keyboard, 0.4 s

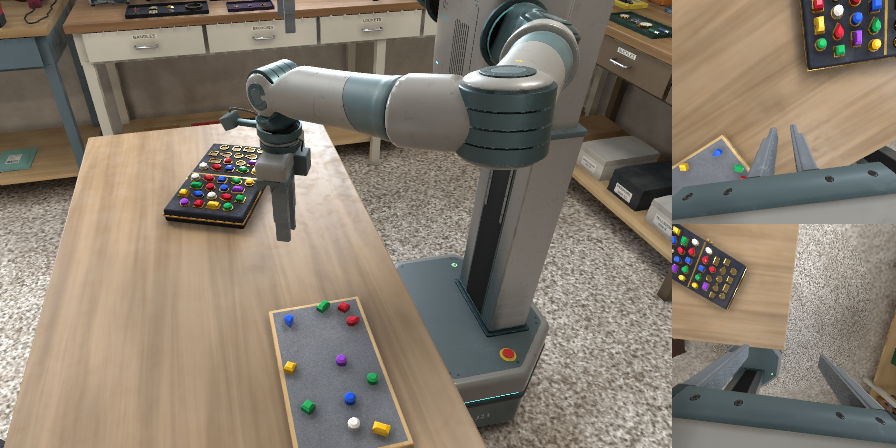R -121 370 1316, 0 100 0, -21 0 98, 128. L -88 561 730, -1 100 1, 18 -1 98, 24. Base. Camera 629, 0 60 80, 100 0 0

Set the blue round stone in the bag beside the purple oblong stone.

L> d35 s100
